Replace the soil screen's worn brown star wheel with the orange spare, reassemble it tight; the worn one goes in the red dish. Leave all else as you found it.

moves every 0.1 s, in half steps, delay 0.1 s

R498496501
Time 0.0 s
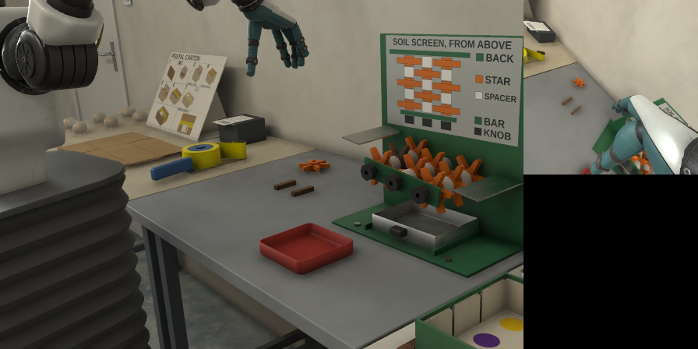C517 R499534550500600500568500573096t515488623i521606624m504606625r487607622l472604602e457446465

R497490500
R496474501e500484493
R496458501502500499500e501466492
R497444500e500454493
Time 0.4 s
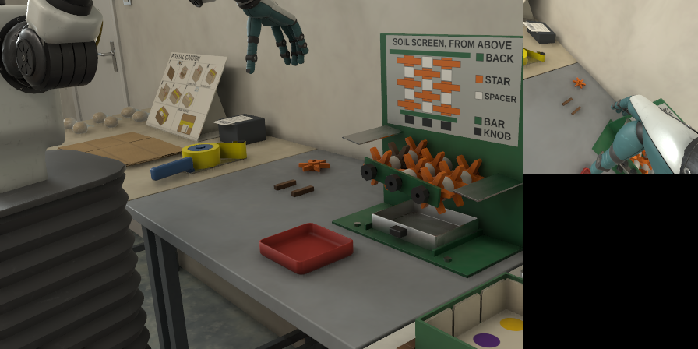C517 R499531550500600501568500573096t515488623i521606624m504606625r487607622l472604602e456445465

R497448500e501456494
R497456500e506458495
R498470501e519470492
hold
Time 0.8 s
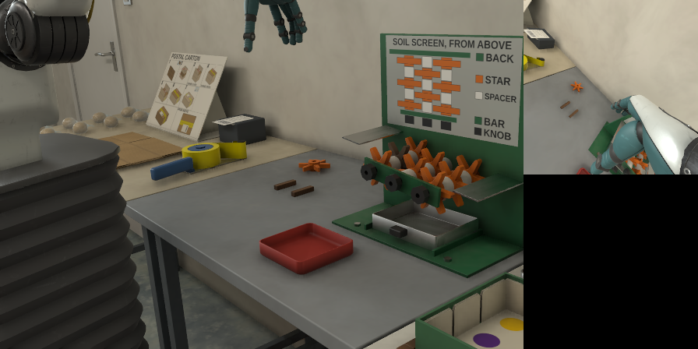C517 R499521549500600501568499574096t515488623i521606624m504606625r487607622l472604602e455435465

hold
hold
hold
hold
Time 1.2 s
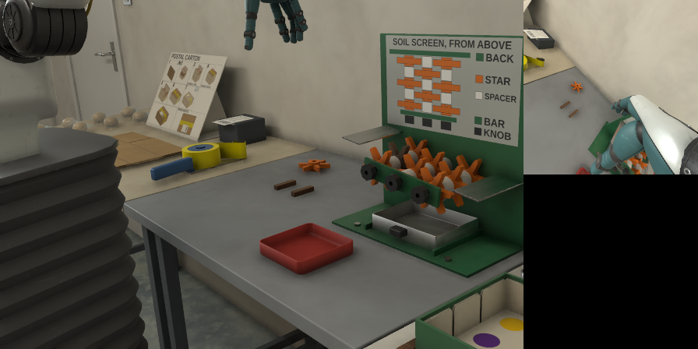C517 R499521549500600501568499573096t515488623i521606624m504606625r487607622l472604602e457434464

hold
B498499501
B495496504
B490493508
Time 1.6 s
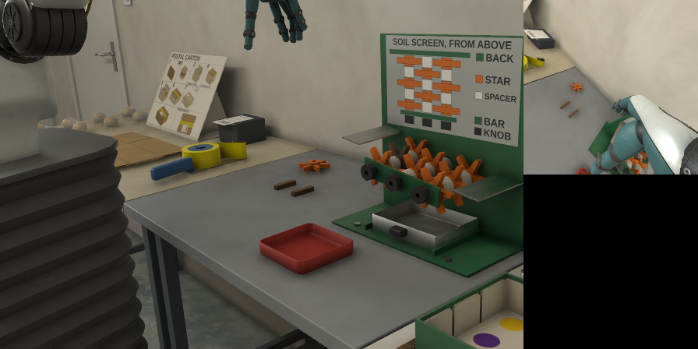C517 R499521550500600501568499574096t515488623i521606624m504606625r487607622l472604602e457433464

B486489511
B481486514
B477483517
B474481520
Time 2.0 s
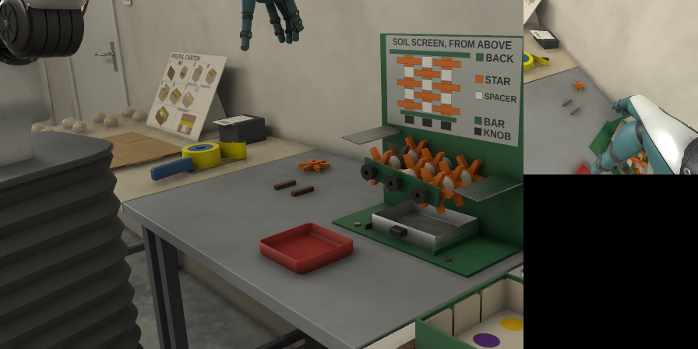C517 R497521545500600501565499576096t515488623i521606624m504606625r487607622l472604602e458434458

B471478523
B469476525
B466473527
B464472528
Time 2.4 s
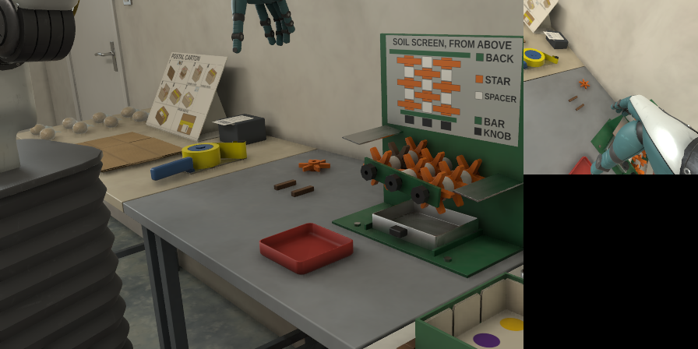C517 R492521538500600501559499581096t515488623i521606624m504606625r487607622l472604602e459434449

B462471529
B462471530
B462471530
B461470530
